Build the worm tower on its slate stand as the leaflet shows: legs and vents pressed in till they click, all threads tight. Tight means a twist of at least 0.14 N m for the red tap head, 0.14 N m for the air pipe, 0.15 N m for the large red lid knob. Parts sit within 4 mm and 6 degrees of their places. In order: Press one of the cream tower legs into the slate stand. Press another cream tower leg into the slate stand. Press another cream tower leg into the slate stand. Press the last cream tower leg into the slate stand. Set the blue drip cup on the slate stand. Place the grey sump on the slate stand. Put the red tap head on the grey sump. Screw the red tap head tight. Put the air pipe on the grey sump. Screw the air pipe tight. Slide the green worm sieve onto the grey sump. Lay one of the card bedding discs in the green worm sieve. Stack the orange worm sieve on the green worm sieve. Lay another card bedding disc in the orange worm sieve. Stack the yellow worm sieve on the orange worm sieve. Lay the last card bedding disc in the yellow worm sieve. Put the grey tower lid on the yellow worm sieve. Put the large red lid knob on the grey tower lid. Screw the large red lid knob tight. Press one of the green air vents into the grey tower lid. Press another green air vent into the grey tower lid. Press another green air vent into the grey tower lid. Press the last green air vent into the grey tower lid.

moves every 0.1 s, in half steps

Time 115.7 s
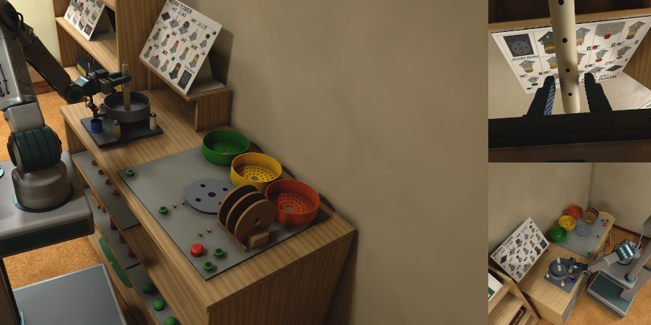C535 R405677635567501574426501567037e337604550

R502494499478500520500
R502492499472500526500
R502492499470500526500
R501492497470500526500
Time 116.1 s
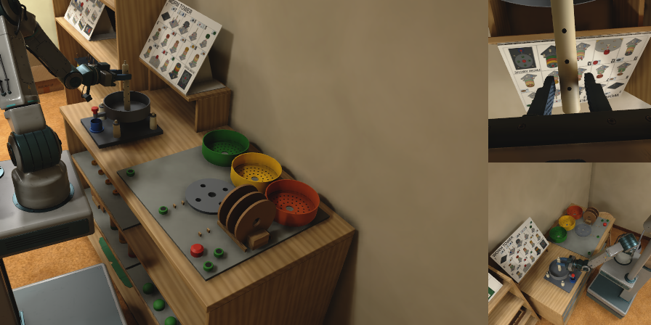C535 R405676635565524572426501567037e345594540

R501496497468500527500
R499496498468500527500e519476463
R499494498470500526500
R498494501472500526500e539480480
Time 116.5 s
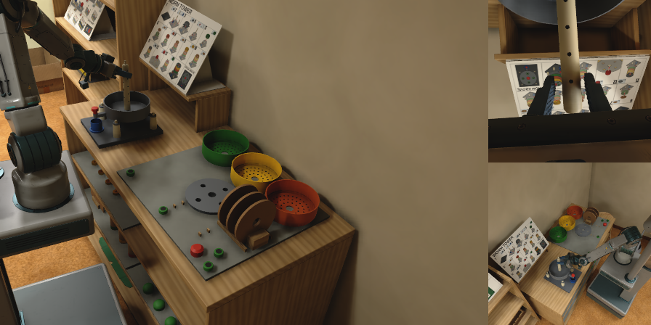C535 R405675635560548565426501567037e350589533

R501494502474500525500e575474487
R504494498472500526500
R500494496470498526500
R497494497469498529500
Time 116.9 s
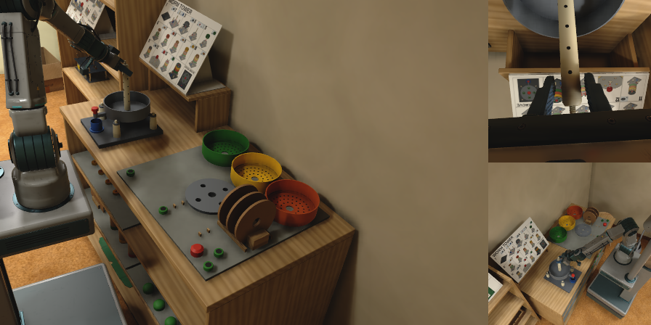C535 R405673635548571552426501567037e365585531

R498496496469500529500
R498496496468500527500
R497496497468498527500
R497496497471498528500
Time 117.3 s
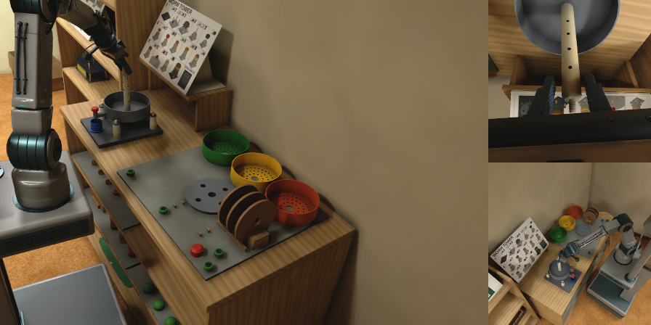C535 R405672634532588535426501567037e374585534

R498496496471498528500
R498494496471500528500
R499494498468500527500
R499494498470500526500
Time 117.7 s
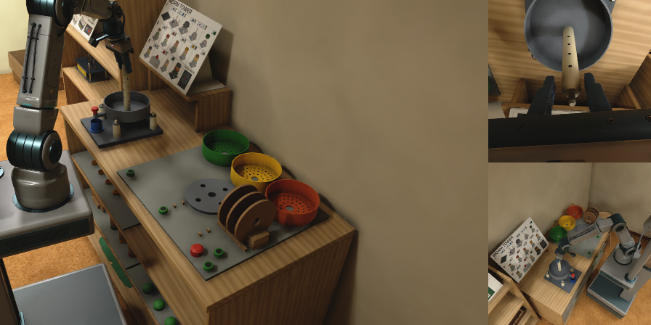C535 R404671634514598516425500567037e381589541

R498496496473500523500
R500496496480500520500
R501498497488500512500
R502498499493500505500
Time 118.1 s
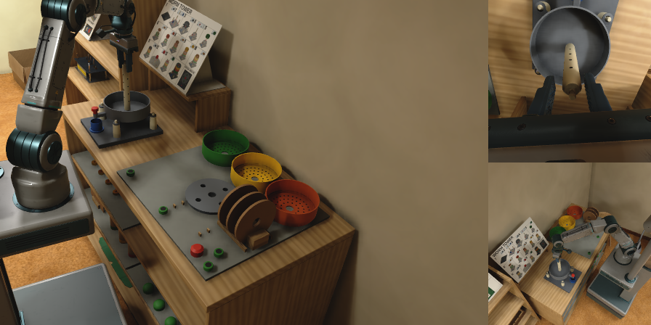C535 R404670633500600501425499566037e386594548

hold
hold
R500500500
hold
R498500501
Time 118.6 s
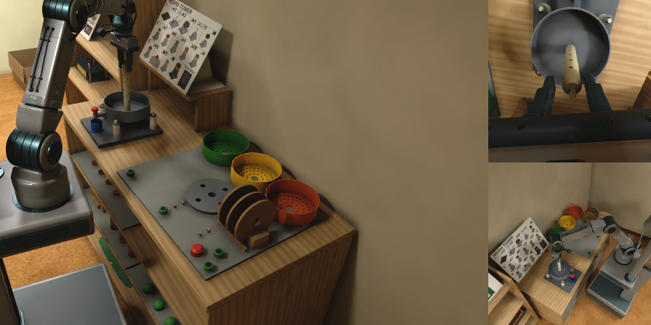C535 R404670634500600500425500566037e386595549

R496500502500500500474
hold
hold
hold
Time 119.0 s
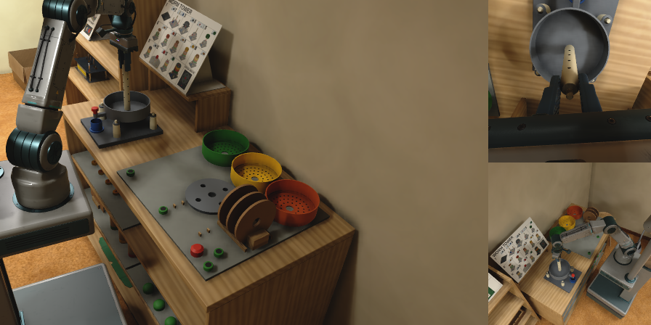C535 R404670634500600500425500566022e386595549

R502500499500510500500
R502500499500542500500
R499500498500576500500
R499500498500600500500e475500502
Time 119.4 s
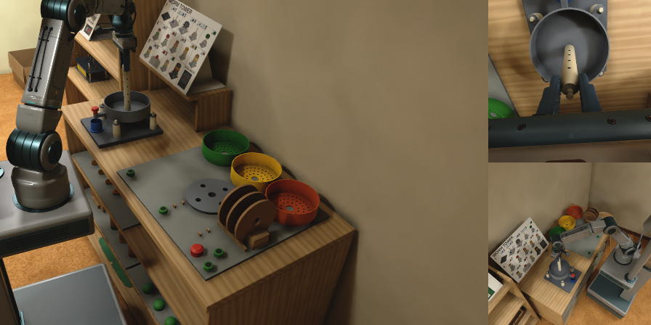C535 R404670634500600500453500588022e385595549

R499500498500610500500
R500502500500614500500
R500502500500614500500
R502502499500614500500
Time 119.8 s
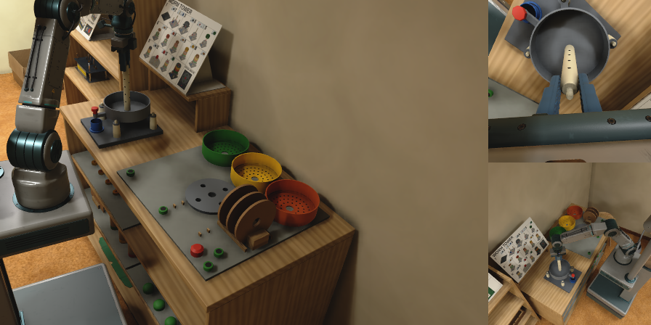C535 R404670634500600500530500595022e380595550

R502502499500616500500e475504507
R501502497500616500500
R499502498500614500500
R499502498500614500500
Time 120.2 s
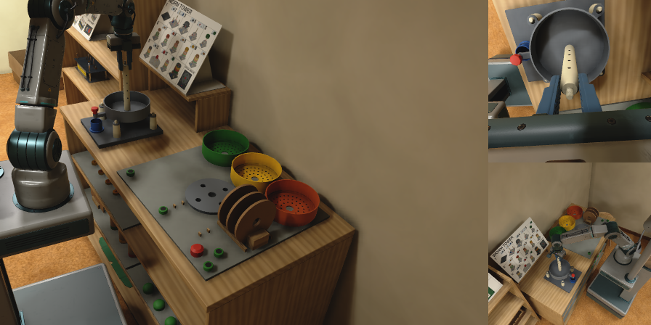C535 R404670634500600500590500544022e375596551

R499502498498614501500
R499502498498616501500e472510510
R499502498498616501500
R499502498498614501500
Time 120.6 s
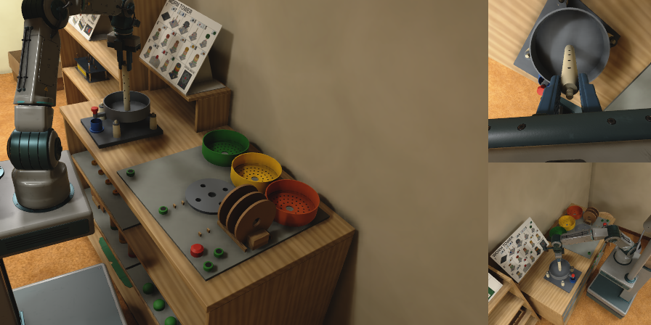C535 R404670634500600500594500466022e370598553

R499502498498614501500
R499502498498614501500
R498502496500614500500e472512510
R498502496500614500500
